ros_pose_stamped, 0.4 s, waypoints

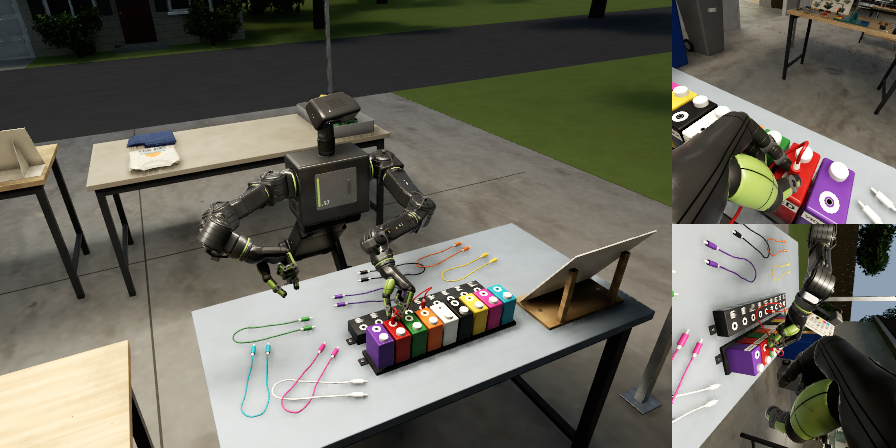R 612 -347 256, 64 25 -72, -37 93 0, 12, tips 15 28 124, 15 66 125, 7 43 74, -10 40 66, -22 39 59. L 678 -82 121, 48 -48 -73, -71 -71 0, 0, tips 18 -36 124, 16 -55 125, 7 -45 63, -10 -43 56, -22 -42 51. Base. Camera 1495 -566 935, -81 32 -49, 39 92 -4
right_pose: {position: {x: 0.6123, y: -0.3469, z: 0.2563}, orientation: {x: -0.174, y: 0.912, z: 0.070, w: 0.366}}
right_gripper: {position: 0.0122}
right_thumb: {thumb_x: 0.0154, thumb_y: 0.0276, thumb_z: 0.1242}
right_index: {index_x: 0.0153, index_y: 0.0665, index_z: 0.1254}
right_middle: {middle_x: 0.0066, middle_y: 0.0431, middle_z: 0.0736}
right_ring: {ring_x: -0.0102, ring_y: 0.0402, ring_z: 0.0659}
right_little: {little_x: -0.0218, little_y: 0.0385, little_z: 0.0591}
left_pose: {position: {x: 0.6782, y: -0.0822, z: 0.1214}, orientation: {x: 0.860, y: -0.356, z: 0.338, w: 0.137}}
left_gripper: {position: 0.0000}
left_thumb: {thumb_x: 0.0179, thumb_y: -0.0359, thumb_z: 0.1236}
left_index: {index_x: 0.0165, index_y: -0.0551, index_z: 0.1255}
left_middle: {middle_x: 0.0065, middle_y: -0.0453, middle_z: 0.0630}
left_ring: {ring_x: -0.0099, ring_y: -0.0426, ring_z: 0.0562}
left_little: {little_x: -0.0217, little_y: -0.0418, little_z: 0.0507}
base: {forward: 0.0000, left: 0.0000, turn_left: 0.000}

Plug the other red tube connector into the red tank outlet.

right_pose: {position: {x: 0.6137, y: -0.3474, z: 0.2556}, orientation: {x: -0.174, y: 0.912, z: 0.070, w: 0.365}}
right_gripper: {position: 0.0116}
right_thumb: {thumb_x: 0.0155, thumb_y: 0.0272, thumb_z: 0.1232}
right_index: {index_x: 0.0151, index_y: 0.0661, index_z: 0.1250}
right_middle: {middle_x: 0.0066, middle_y: 0.0432, middle_z: 0.0738}
right_ring: {ring_x: -0.0103, ring_y: 0.0411, ring_z: 0.0661}
right_little: {little_x: -0.0213, little_y: 0.0389, little_z: 0.0583}
left_pose: {position: {x: 0.6780, y: -0.0833, z: 0.1127}, orientation: {x: 0.863, y: -0.356, z: 0.330, w: 0.138}}
left_thumb: {thumb_x: 0.0185, thumb_y: -0.0643, thumb_z: 0.1105}
left_index: {index_x: 0.0219, index_y: -0.0254, index_z: 0.1096}
left_middle: {middle_x: 0.0065, middle_y: -0.0453, middle_z: 0.0634}
left_ring: {ring_x: -0.0103, ring_y: -0.0424, ring_z: 0.0573}
left_little: {little_x: -0.0214, little_y: -0.0415, little_z: 0.0513}
base: {forward: -0.0001, left: -0.0001, turn_left: -0.001}
